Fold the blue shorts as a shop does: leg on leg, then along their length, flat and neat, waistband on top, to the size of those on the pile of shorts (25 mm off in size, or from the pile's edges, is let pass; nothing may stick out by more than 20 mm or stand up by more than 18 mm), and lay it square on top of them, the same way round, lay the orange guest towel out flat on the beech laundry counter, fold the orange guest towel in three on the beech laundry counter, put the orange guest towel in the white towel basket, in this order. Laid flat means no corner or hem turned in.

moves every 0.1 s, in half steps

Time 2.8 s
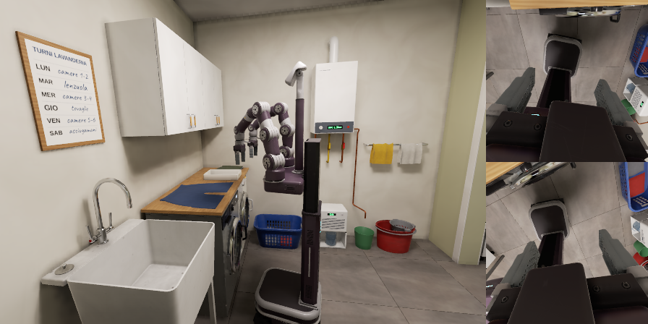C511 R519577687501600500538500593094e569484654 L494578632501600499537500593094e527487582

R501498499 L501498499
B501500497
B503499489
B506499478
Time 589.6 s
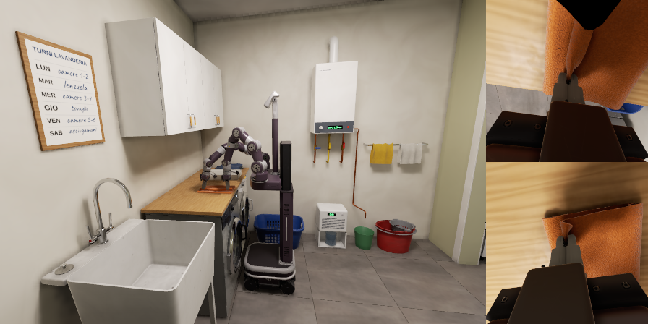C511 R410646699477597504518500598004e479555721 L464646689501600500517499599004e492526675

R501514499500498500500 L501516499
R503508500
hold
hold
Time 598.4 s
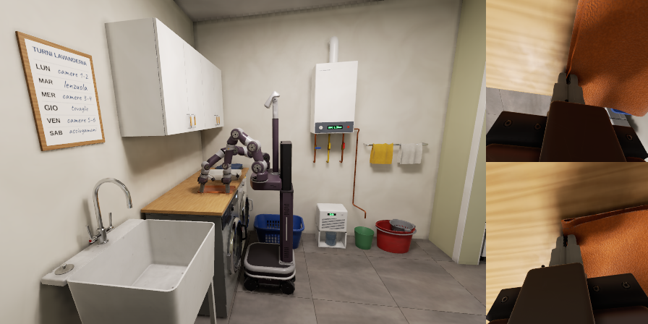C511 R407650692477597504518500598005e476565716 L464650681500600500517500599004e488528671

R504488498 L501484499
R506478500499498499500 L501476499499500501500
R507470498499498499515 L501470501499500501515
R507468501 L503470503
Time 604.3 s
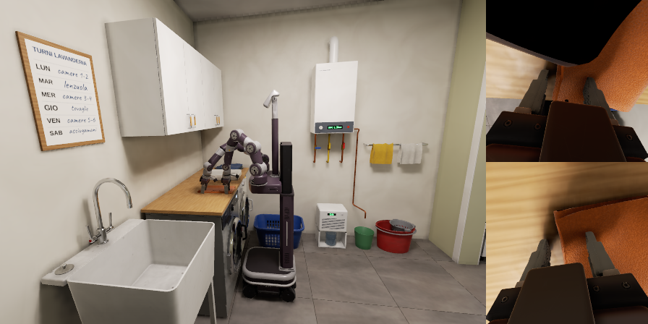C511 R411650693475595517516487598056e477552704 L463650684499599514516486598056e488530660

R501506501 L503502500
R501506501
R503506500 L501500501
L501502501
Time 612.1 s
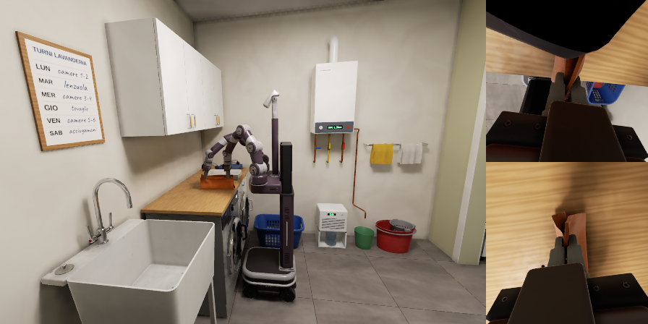C511 R412627715475595518516486598007e485536717 L465627706499599515516486598012e500522662

hold
hold
R501494499499500501500 L503494500
R501482499e499484501 L503482500e499482501
R501466501e497466500 L503466500e499466501
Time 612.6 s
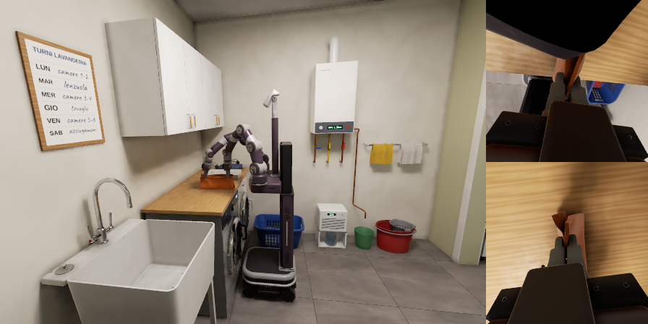C511 R412624715474595517516487598007e485534717 L465624706499599515516486598012e501520662

R501452501e497454500 L503454500e499454501
R503444500e500452500 L504444498e503450497
R501440499e501452501 L503440500e504448496
R501450499500500500500e500456500 L504450498e501454499
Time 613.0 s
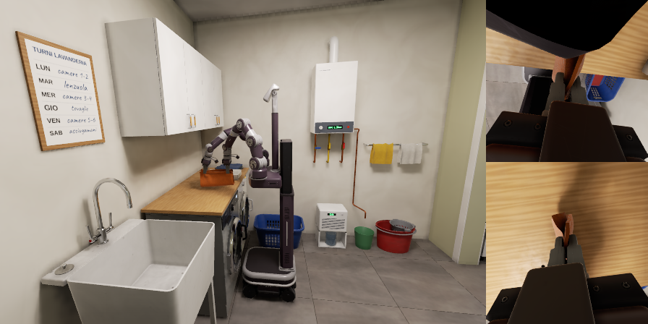C511 R412613715475595517516487598007e486524718 L465613706499599515516486598012e501510661

R500454500e497458500 L503454500e500456500
R500454500e497456500 L500454500e500456500
R500454500e497456500 L501456499e499454501
R503452500e500456500 L504454498e499454501
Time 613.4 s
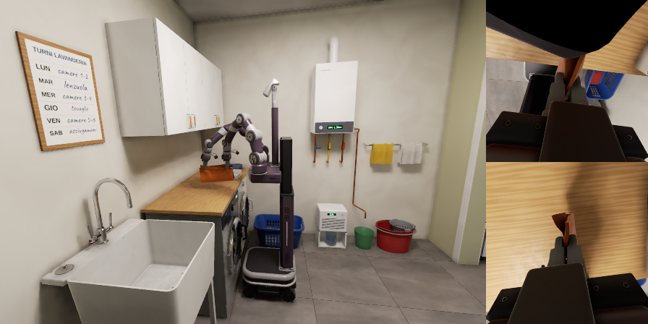C511 R412604715475595517516486598007e485515718 L465604706499599515516486598012e501501661

R503452500e500456500 L503454500e500454500
R503462500e496460499 L503462500e497460503
R501476499e493470499 L503474500e495468506
hold
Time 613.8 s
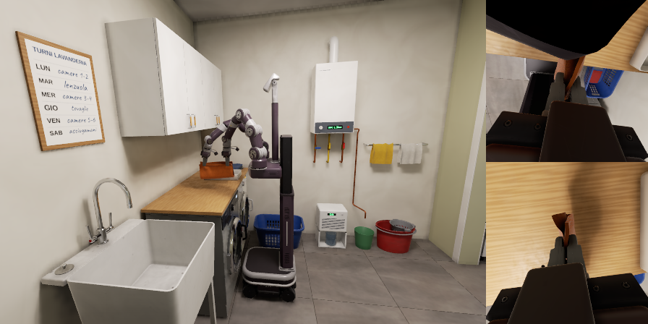C511 R412597715475595517516486598007e485506717 L465597706499599515516486598012e500492662

hold
hold
hold
hold
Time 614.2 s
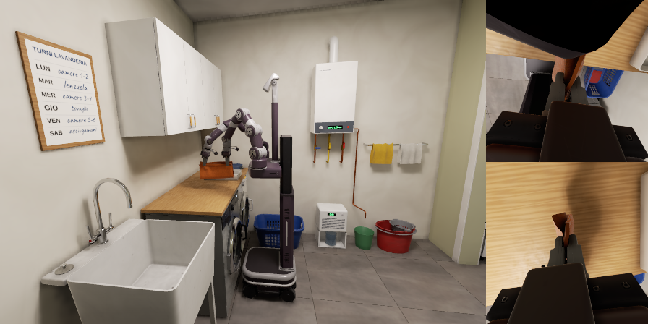C511 R412598715475595517516487598007e485506717 L465597706499599515516486598012e500492662

hold
hold
hold
hold
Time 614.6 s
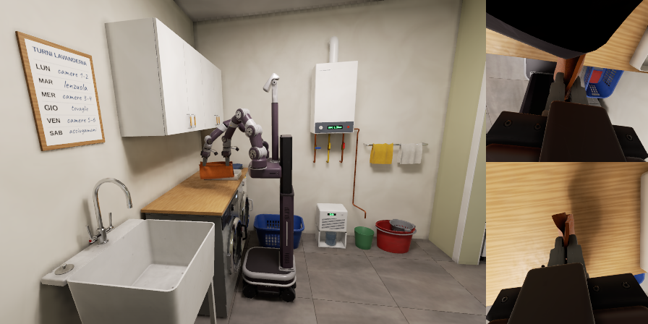C511 R412598715475595517516487598007e485506717 L465597706499599515516486598012e500492662

hold
hold
hold
hold
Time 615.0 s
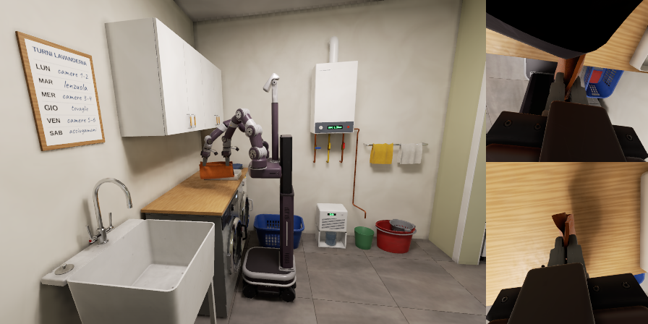C511 R412598715475595517516487598007e485506717 L465597706499599515516486598012e500492662

hold
hold
hold
hold
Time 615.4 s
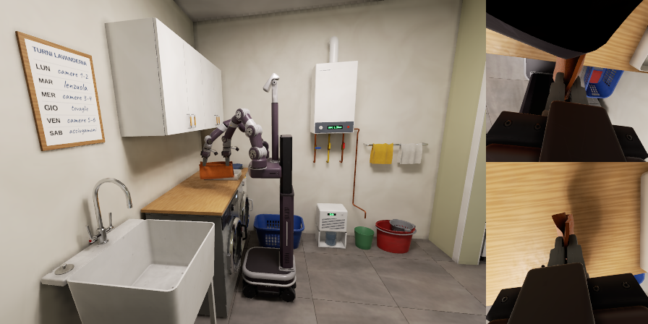C511 R412598715475595517516487598007e485506717 L465597706499599515516486598012e500492662

hold
hold
hold
hold
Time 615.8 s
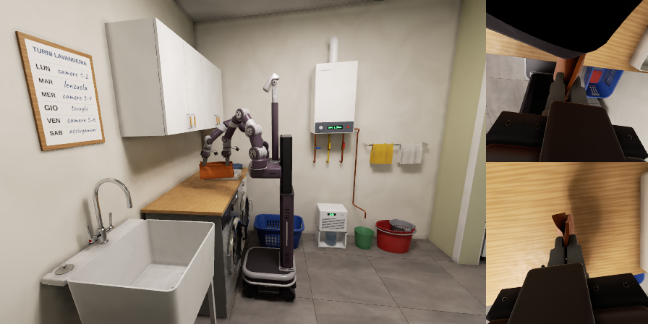C511 R412598715475595517516487598007e485506717 L465597706499599515516486598012e500492662

hold
hold
B500498500
B500490500
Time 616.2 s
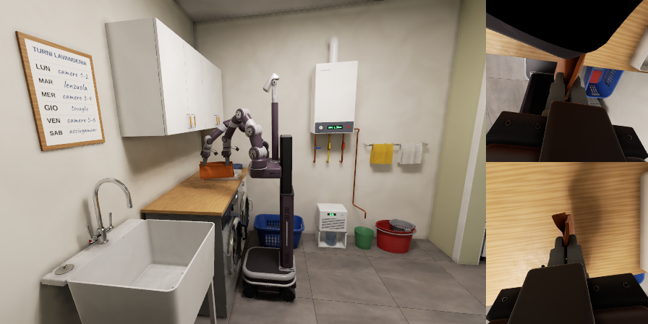C511 R412597715475595517516486598007e485506718 L465597706499599515516486598012e500492662

B500477500
B500464501
R504498514 B501452501
B501444500
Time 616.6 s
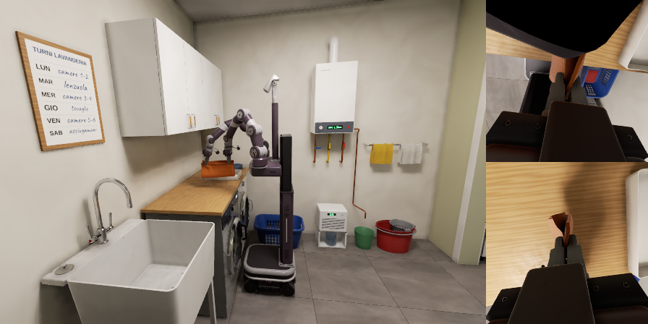C511 R414597728475595518516486598007e487506731 L467597719499599515516485598012e502492676

B501438500
B500435501
B501433501
B501435501
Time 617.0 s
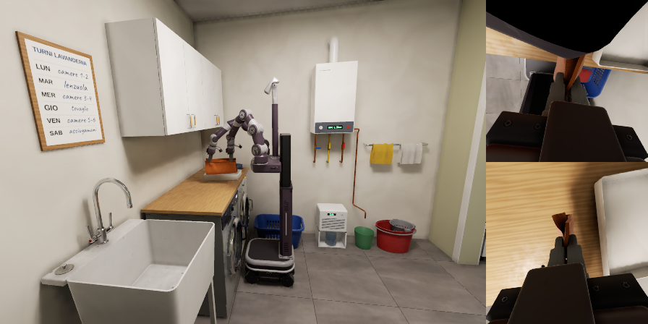C511 R419597758475595517516486598007e491506757 L472597749499599515515486598012e507492702

B501440500
B500448500
B500458500
B500470501
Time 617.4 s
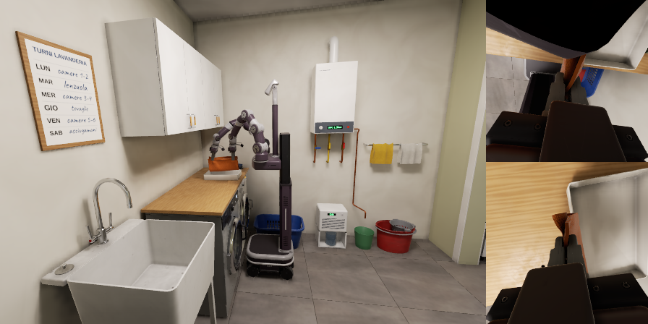C511 R422598779475595517516487598007e495506779 L475597770499599514515486598012e510492724

B500482501
hold
hold
hold
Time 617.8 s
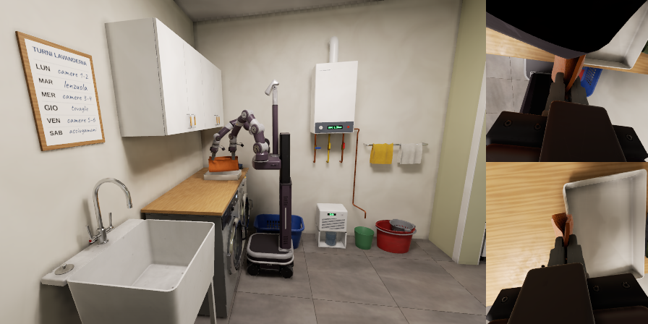C511 R423597780475595517516486598007e495506783 L475597772499599515515486598012e511492728

hold
hold
hold
hold
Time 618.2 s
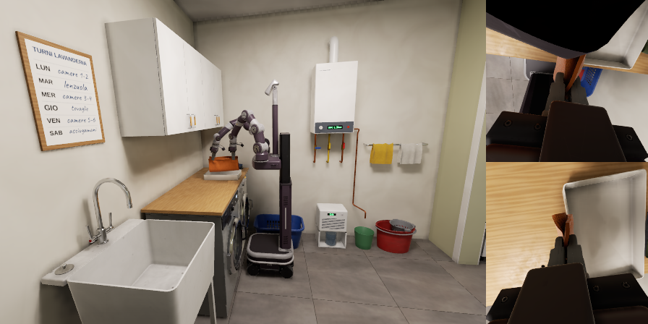C511 R423597781475595517516487598007e495506783 L475597772499599514515486598012e511492728

hold
R500498508 L500498508
R497498521 L497498521
R495500533 L495500533
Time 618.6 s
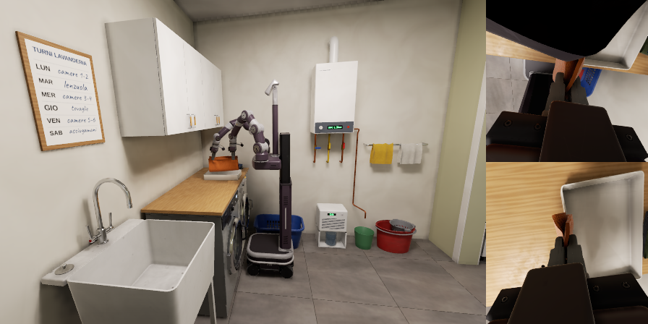C511 R422597783475595517516486598007e495506784 L475597775499599514515486598012e510493729

R492500539 L494500537
R492500542503500500500 L492500542503500500500
R491498543 L494498543
R491498546 L494498543
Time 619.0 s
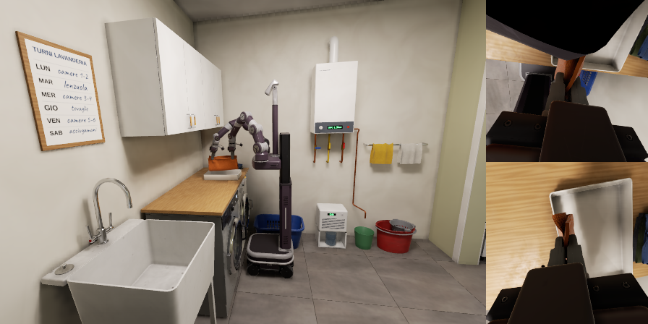C511 R420598792475595518516486598007e494507788 L473598783500599515515485598012e508495734

R491498546 L494500546501502501500
R493498547 L493500547
R494500546 L494500546
R495500544501500501500 L498500544
